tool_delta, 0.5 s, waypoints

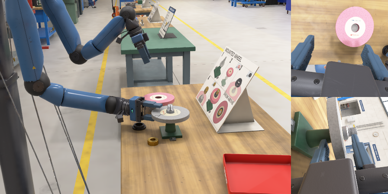R 35 514 1298, 89 0 -45, 0 -100 0, 46. L -5 367 1619, 37 93 -8, -6 -6 -100, 94. Base. Camera 597, -1 33 95, 100 3 0

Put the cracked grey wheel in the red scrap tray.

R500499501500500500454 L500500500 B500500500
